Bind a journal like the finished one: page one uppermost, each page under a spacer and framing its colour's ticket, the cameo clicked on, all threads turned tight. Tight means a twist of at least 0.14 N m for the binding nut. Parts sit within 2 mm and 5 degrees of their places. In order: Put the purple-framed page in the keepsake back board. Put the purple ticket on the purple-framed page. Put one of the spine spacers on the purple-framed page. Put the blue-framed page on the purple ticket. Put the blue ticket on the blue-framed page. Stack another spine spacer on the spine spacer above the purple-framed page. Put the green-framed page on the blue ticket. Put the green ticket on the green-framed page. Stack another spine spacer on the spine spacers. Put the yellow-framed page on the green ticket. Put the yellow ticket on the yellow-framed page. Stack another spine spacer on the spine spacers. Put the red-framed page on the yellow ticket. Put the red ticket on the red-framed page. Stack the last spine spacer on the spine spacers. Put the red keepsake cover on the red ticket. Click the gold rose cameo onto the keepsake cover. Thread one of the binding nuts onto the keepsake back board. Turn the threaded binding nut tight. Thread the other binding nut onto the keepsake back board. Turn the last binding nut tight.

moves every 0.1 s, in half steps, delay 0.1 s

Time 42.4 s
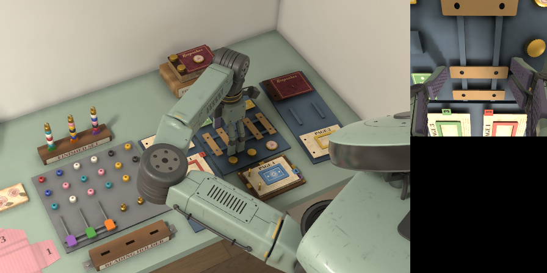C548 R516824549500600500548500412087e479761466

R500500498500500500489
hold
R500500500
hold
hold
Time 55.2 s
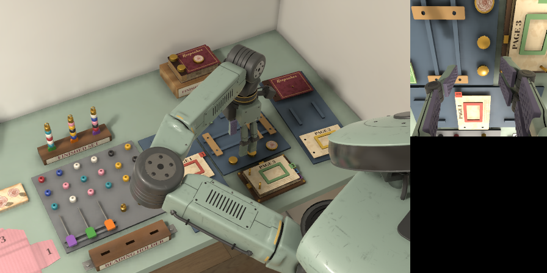C548 R520811540501600500547499412052e478754460

R432502584
R430504586
R436514578
R444526568
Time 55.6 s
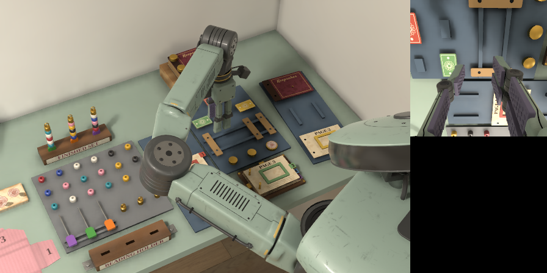C548 R506812557501600499548499412040e482757470

R462532548
R476528530
R490516512
hold
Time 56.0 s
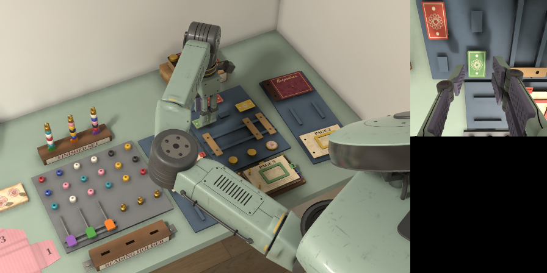C548 R500817564501600500548499412040e485760475

R500502500
hold
R500504500
R502514500
